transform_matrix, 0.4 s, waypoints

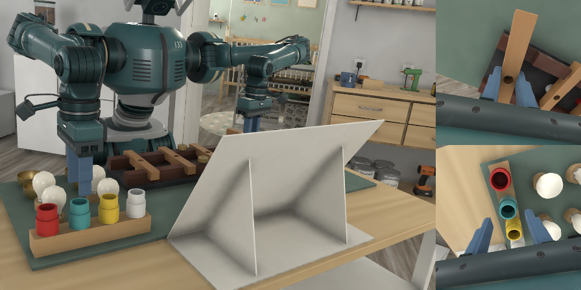R 596 -404 132, 0 0 -100, -100 2 0, 54. L 391 171 102, 0 0 -100, 21 -98 0, 24. Base. Camera 1290 -630 444, -76 58 -30, 58 81 10
right matrix: -0.018 -1.000 0.002 0.596 -1.000 0.018 0.002 -0.404 -0.002 -0.002 -1.000 0.132; gripper: 0.054
left matrix: 0.978 0.211 0.002 0.391 0.211 -0.978 -0.001 0.171 0.002 0.002 -1.000 0.102; gripper: 0.024
base: 0.000 0.000 0.000

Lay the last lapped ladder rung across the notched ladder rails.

right matrix: -0.019 -1.000 -0.003 0.596 -1.000 0.019 0.003 -0.404 -0.003 0.003 -1.000 0.132
left matrix: 1.000 -0.010 0.002 0.369 -0.010 -1.000 -0.003 0.143 0.002 0.003 -1.000 0.080; gripper: 0.000
